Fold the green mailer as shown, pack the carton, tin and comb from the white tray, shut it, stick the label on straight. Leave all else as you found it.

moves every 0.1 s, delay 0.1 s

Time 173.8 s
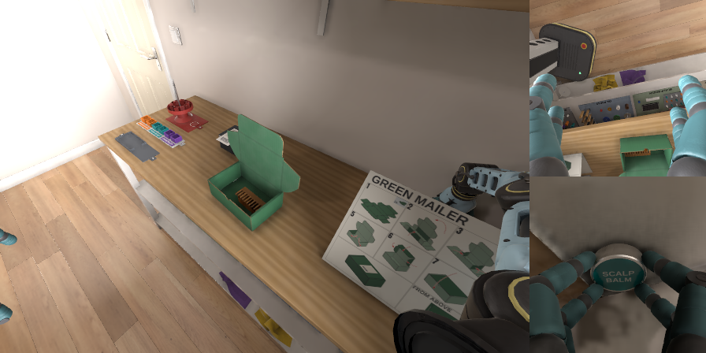C544 R652650368525596512456500590042t519472631i519530631m481524630r481477630e602561304 L400575282500600500439500579112t519566631i519433631m481433631r481566631e374540213

R497475497t500510498i500485497m500493499
R496470497t500507499i500490498m500497500r500503500
R496474498
R498483498t499508499i500488498m500495499r500504500
Rt499507499i500490498m500496499r500503499
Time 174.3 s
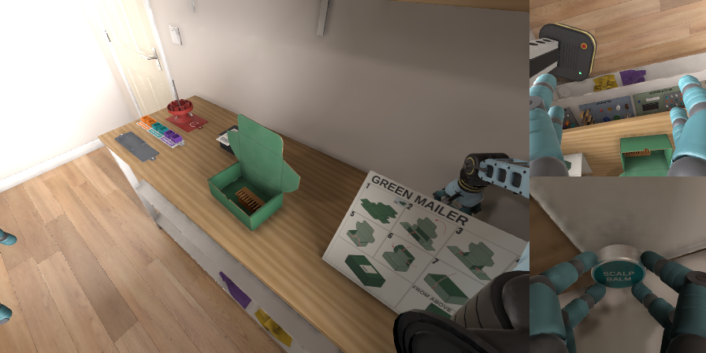C544 R651641367525596512456500590040t519474631i519529631m481523631r481479630e608554298 L400574282500600500439500580112t519566631i519433631m481433631r481566631e373540213

hold
hold
Rt500508498i500489498m500494498r500505499
R498499498501498500500t500509498i500487497m500492498r500507498
R492502496501492498500i500486497m500491498
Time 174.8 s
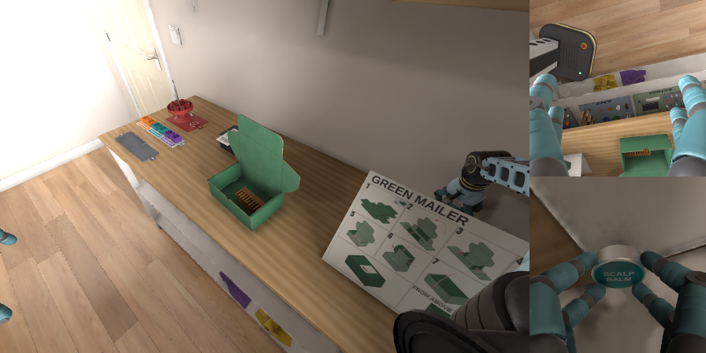C544 R651640367525596512456500590039t519474631i519529631m481523631r481479630e608553297 L400575282500600500439500580112t519566631i519433631m481433631r481566631e373540213

R486505493503484497500
R481508491504478495500m500491497
R479510490504477495500
R482517491503480496500
R486523493502485497500
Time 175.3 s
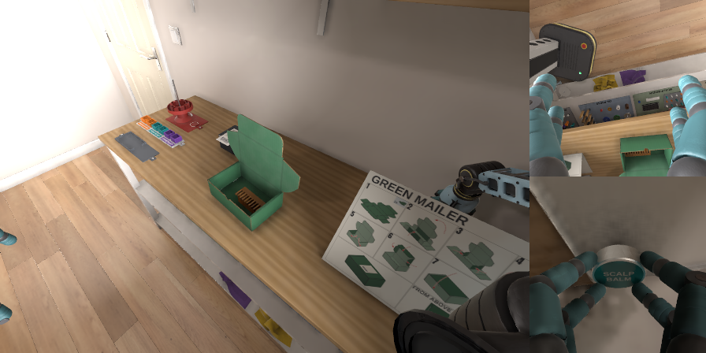C544 R645643365526594522435500576039t519474631i519529631m481523631r481479630e613552290 L400574282500600500439500579112t519566631i519433631m481433631r481566631e373540213

R492522496i500488498m500493498r500506499
R495515498501496500500i500486497m500491498r500507498
R498507498
Rt500507498i500490498m500495498r500503499
R500501498500500500500r500504499
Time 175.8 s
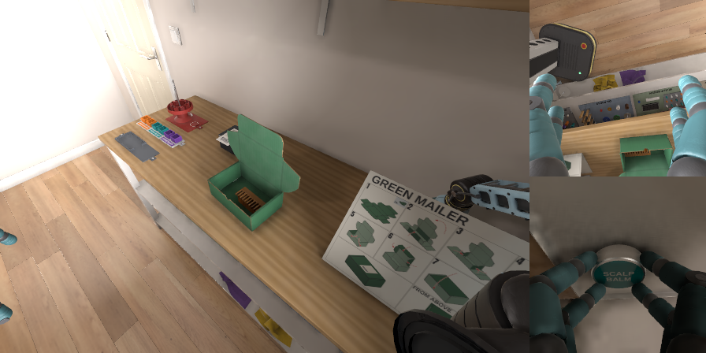C544 R642650364525593527428500569039t519474631i519528631m481523631r481479630e613553289 L400575282500600500439500580112t519566631i519433631m481433631r481566631e374540213

Rt500508498i500488497m500494498r500505498
Rt500509498i500487497m500492498r500506498
Ri500486497m500491498r500507498
R500499499500500500500
hold
Rt499509498
